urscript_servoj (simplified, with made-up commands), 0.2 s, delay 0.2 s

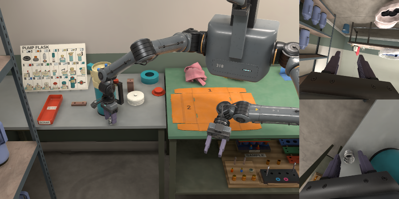R joints 105 18 126 96 48 10 -1, 334 -600 771, 0 0 -100, -38 -92 0, 49. L joints 70 28 -97 118 -9 -89 106, 537 20 924, 92 0 -39, 0 100 0, 49. Torso joints 334. Base. Camera 1534 189 1876, -75 -34 -57, -40 92 -3
right: servoj([1.8262, 0.3187, 2.2022, 1.6775, 0.8406, 0.1704, -0.0168])
right: rq_move(121)
left: servoj([1.2293, 0.4847, -1.6955, 2.0519, -0.1658, -1.5617, 1.8477])
left: rq_move(121)
set_torso([0.334])
set_base([0.000, 0.000, 0.0000])

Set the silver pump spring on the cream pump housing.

right: servoj([1.8247, 0.3193, 2.2029, 1.6767, 0.8397, 0.1681, -0.0164])
right: rq_move(180)
set_base([0.000, 0.000, 0.0001])
